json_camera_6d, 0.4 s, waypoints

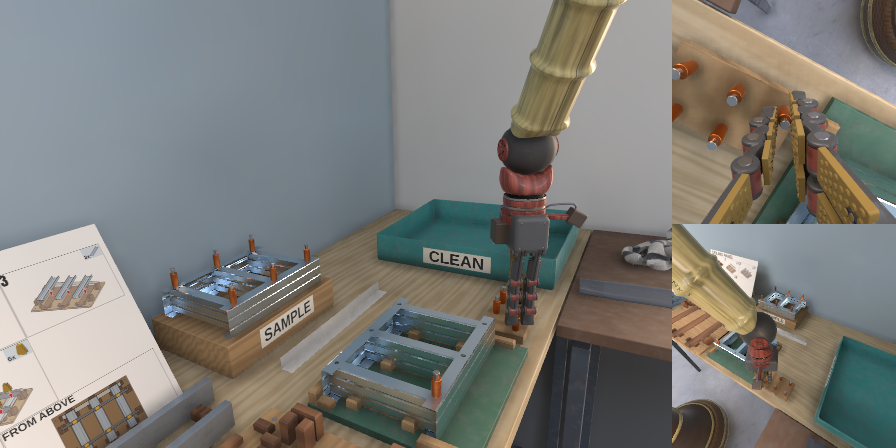R 309 149 774, 6 96 29, -7 29 -95, 11. Base. Camera 431, -7 -95 -30
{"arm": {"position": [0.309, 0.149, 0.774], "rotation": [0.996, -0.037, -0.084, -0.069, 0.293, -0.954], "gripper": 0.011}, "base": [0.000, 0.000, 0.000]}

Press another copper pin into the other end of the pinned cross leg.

{"arm": {"position": [0.308, 0.136, 0.771], "rotation": [0.995, -0.045, -0.086, -0.069, 0.291, -0.954], "gripper": 0.000}, "base": [0.000, 0.001, 0.000]}
